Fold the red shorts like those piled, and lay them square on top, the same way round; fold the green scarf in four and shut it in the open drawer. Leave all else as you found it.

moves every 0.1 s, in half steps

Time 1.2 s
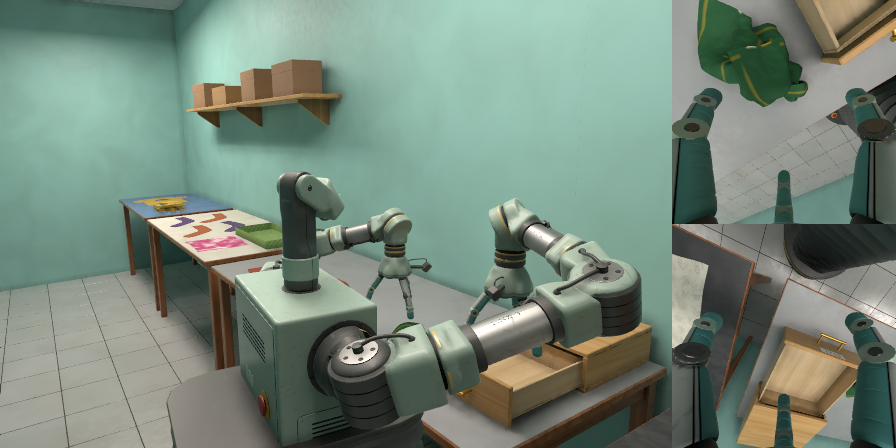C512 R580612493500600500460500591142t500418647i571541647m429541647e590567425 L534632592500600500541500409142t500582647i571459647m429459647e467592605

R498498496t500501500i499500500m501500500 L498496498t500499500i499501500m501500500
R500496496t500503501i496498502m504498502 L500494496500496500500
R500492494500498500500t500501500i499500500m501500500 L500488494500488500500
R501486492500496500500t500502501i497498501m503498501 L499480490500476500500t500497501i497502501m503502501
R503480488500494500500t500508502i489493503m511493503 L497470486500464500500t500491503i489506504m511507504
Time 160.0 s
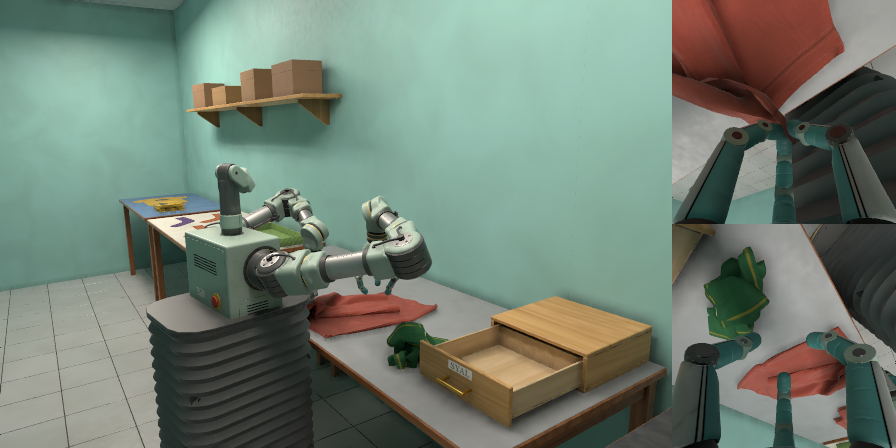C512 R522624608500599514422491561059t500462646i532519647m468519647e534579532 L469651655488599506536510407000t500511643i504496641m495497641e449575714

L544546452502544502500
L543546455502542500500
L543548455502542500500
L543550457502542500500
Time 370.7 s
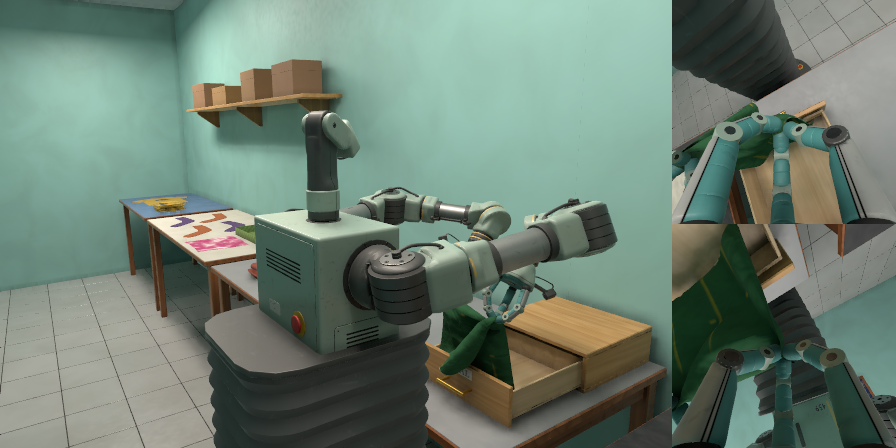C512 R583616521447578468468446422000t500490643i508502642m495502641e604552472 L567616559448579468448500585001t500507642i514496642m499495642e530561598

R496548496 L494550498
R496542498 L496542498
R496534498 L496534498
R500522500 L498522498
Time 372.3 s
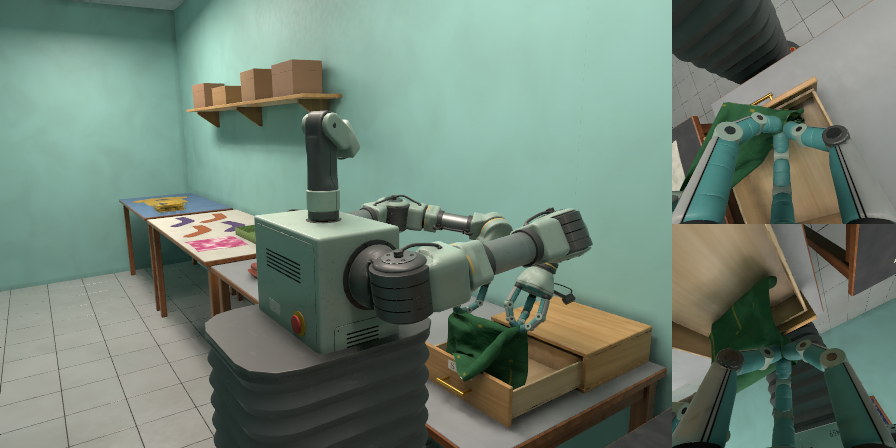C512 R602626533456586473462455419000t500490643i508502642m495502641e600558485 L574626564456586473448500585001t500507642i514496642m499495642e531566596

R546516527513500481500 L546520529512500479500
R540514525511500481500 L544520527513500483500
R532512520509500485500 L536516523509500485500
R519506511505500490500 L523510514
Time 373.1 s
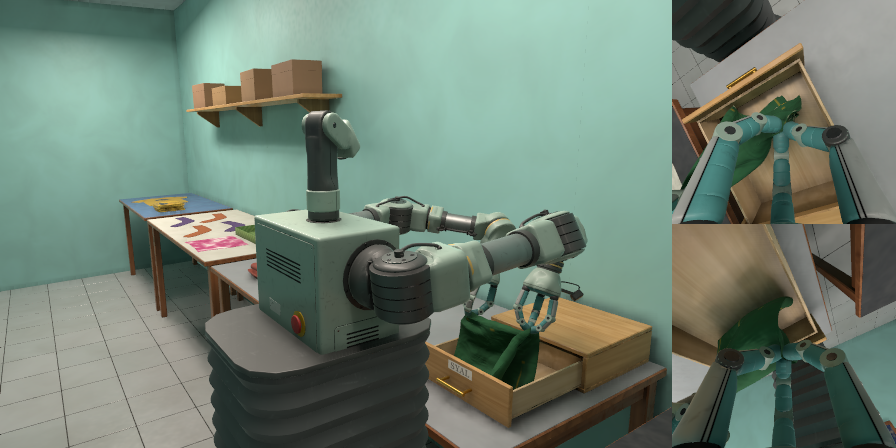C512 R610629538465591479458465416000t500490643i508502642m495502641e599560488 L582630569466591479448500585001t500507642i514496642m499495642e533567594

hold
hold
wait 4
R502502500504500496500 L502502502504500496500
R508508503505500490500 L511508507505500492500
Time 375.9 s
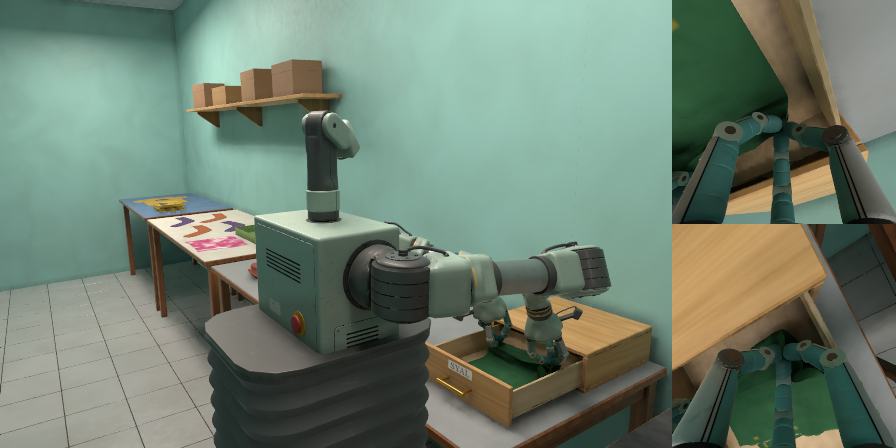C512 R630657550532593520457533416000t500491643i508502642m494503642e605573474 L607658585532593520448500585001t500507643i514497643m499496641e525586601

R504524504511498483500 L508522505509500483500
R502520502507500487500 L504514504507500487500
R500510502505500492500 L502508502505500492500
hold
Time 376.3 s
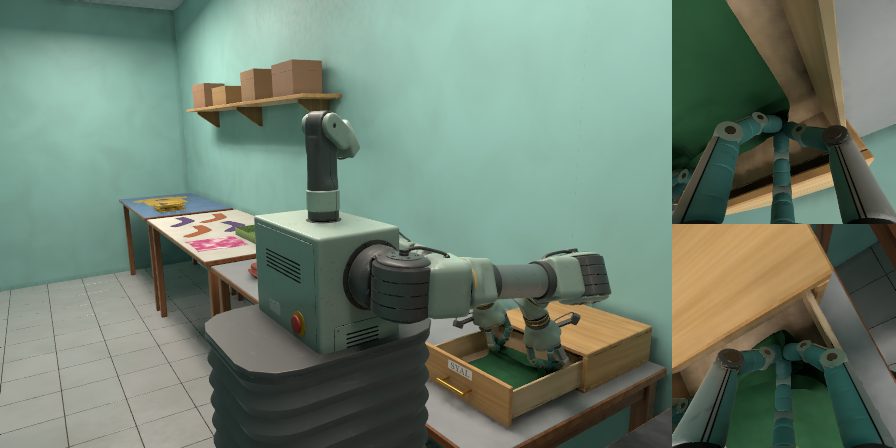C512 R631660551538589524460539417000t500491643i508502642m494503642e605576474 L608660586538589523448500585001t500507643i514497643m499496641e524589601

hold
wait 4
R500496498 L498496500
R502496498 L500496500
hold
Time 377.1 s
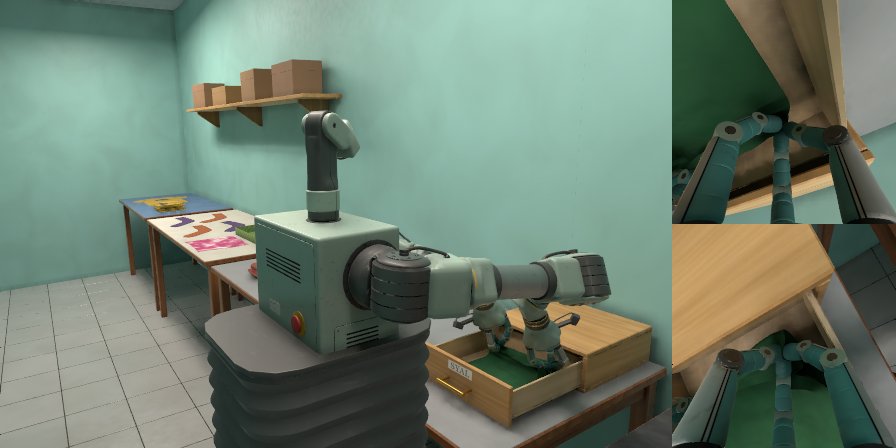C512 R631661551539589524460539417000t500491643i508502642m494503642e605577473 L608660586539589524448500585001t500507643i514497643m499496641e524590601

hold
hold
L498496500
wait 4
R498498498500498500500 L496498498500498500500
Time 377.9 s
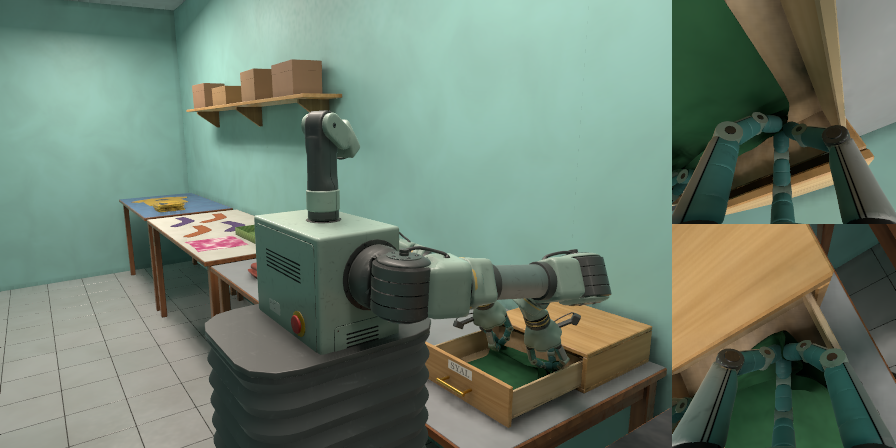C512 R631660551539589524460540417000t500491643i508502642m494503642e605577473 L609660586539589524448500585001t500507643i514497643m499496641e524590601

R498500500498496500500 L494500496500496500500
R500500500498494502500 L489502493498494502500
R500502502498492502500 L485504491498492502500
R500502502498490504500 L483504489498490502500
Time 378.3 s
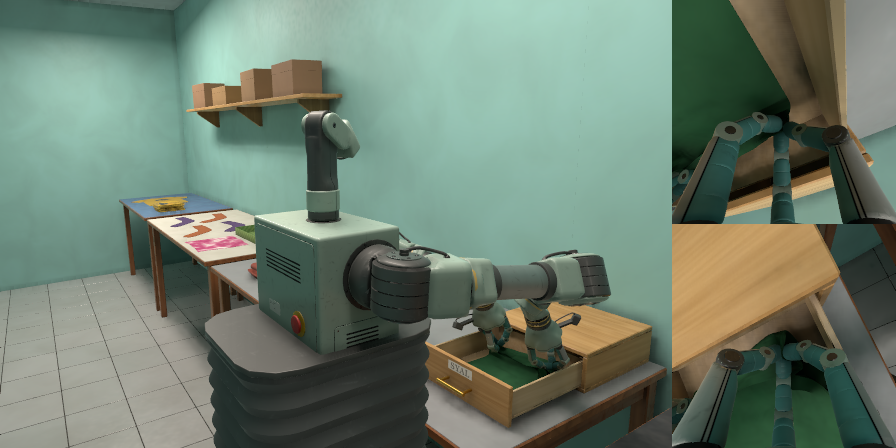C512 R632661552537590524463538416000t500491643i508502642m495503642e605577474 L607661585537590524445500584001t500507643i514497643m499496641e524590601

R500500504498490502500 L483504489498490502500
R500500504498490502500 L483502489498488502500
R498498504498490502500 L483502491498488502500
R498500504498490502500 L483500491498488502500
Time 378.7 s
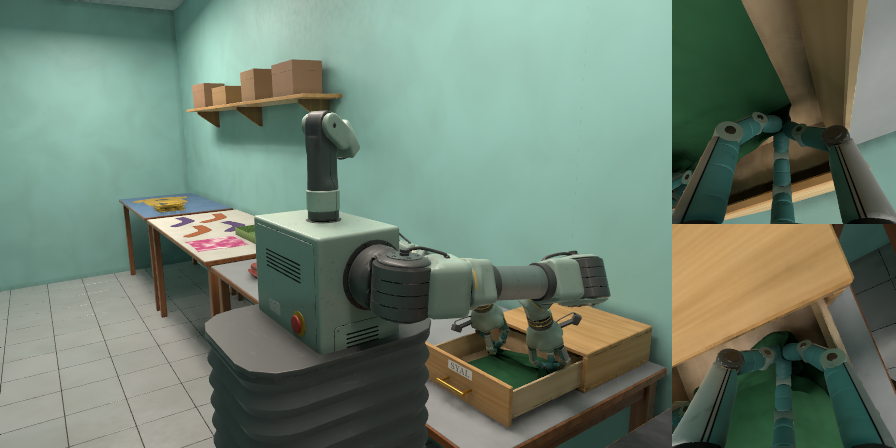C512 R632661552534590525467537413000t500491643i508502642m495503642e605577474 L605662584535590525440500580001t500507643i514497643m499496641e524590601

R498498502498488500500 L483500491500490502500
R498498502500488500500 L481500489500490500500
R496498502500490500500 L483500489500490500500
R496498502500492500500 L483498491500490500500
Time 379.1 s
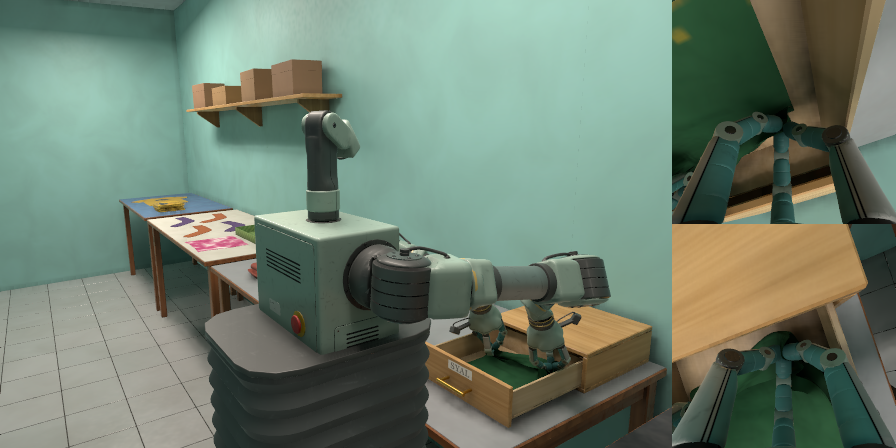C512 R632662553533591527471536411000t500491643i508502642m495503642e605578474 L603662583533591527436500577001t500507643i514497643m499496641e524591600

R496498502500494500500 L487498493500492500500
L490498495
hold
R498496498500498500500i469485473
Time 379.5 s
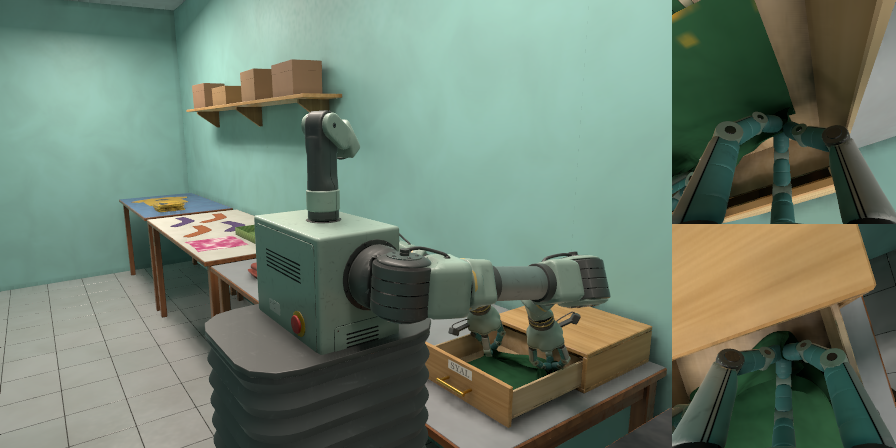C512 R632662554532591528474536411000t500491643i508502642m495503642e605578474 L601662582532591528434500575001t500507643i514497643m499496641e524591600

hold
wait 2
R494488494 L498486498498500502500
R489476491498500502500 L496474498498500504500
R483460487494502504500 L496456496494502506500
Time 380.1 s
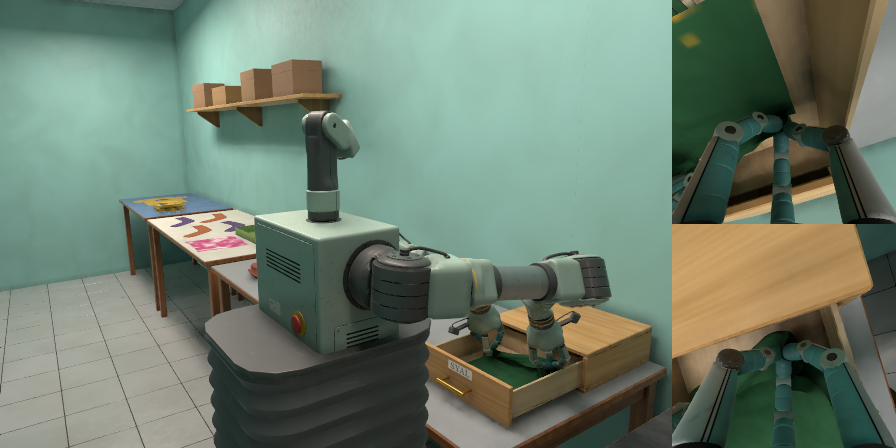C512 R631661553531591528474536410000t500491643i508502642m495503642e605577473 L601661582531591527434500575001t500507643i514497643m499496641e524590601

R477448484493502509500 L492444495495502508500
R473440482493502509500 L490436495493502509500
R468438478493504511500 L485434493491504511500
R464438479493506511500 L483436493491506511500
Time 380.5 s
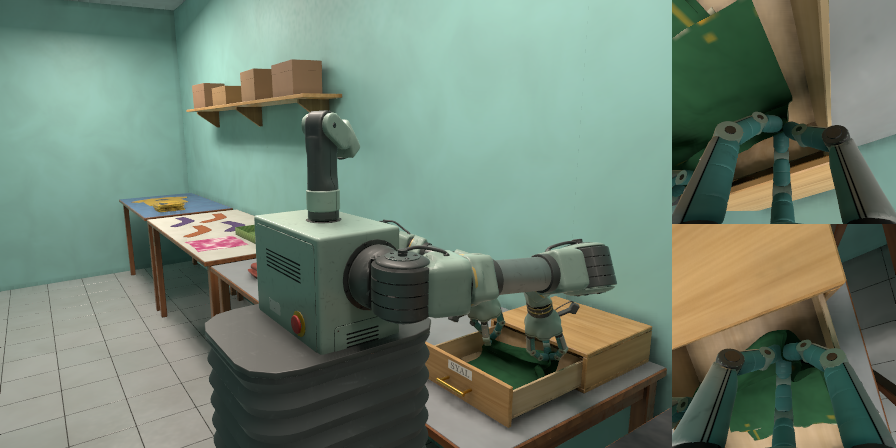C512 R628654551528593524472532410000t500491643i508502642m495503642e606570471 L600654582528593525434500576001t500507643i514497643m499496641e524584602

R462440477491508511500 L483436491491508511500
R462440477491510511500 L479438490493510511500
R460440477491512511500 L477438488493512511500
R458440477491512511500 L473442488493512511500
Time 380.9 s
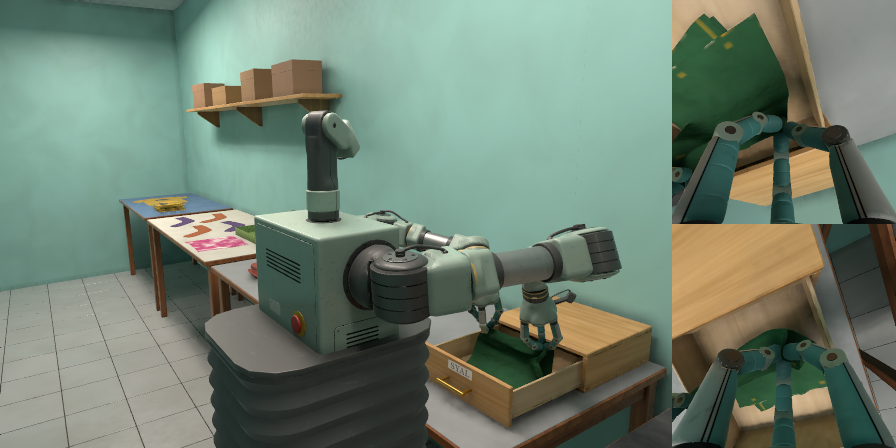C512 R622644547523595518465526410000t500491643i508502642m495503642e606563470 L597644580523596518439500579001t500507643i514497643m499496641e523578604

R456442477493512511500 L471442486493512511500
R456444475493512511500 L469444484491512511500
R454446475493512511500 L467446485491512511500
R454448475491512511500 L465448485493512511500
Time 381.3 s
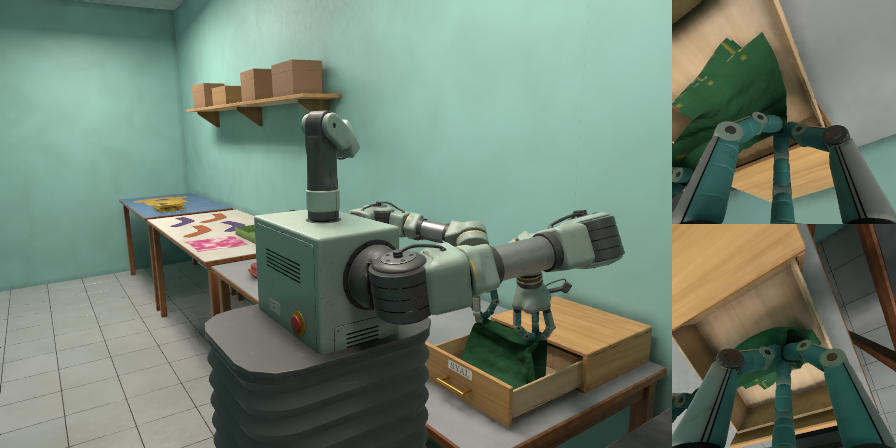C512 R616636544519597514458520411000t500491643i508502642m495502642e606556468 L593636578519597513444500583001t500507643i514497643m499496641e521572606

R452450474491512511500 L465450485493512511500
R452452474491510511500 L465454483493510513500
R450454474493510513500 L463454483493510513500i466514474
R448458472493510513500 L460458481493510513500
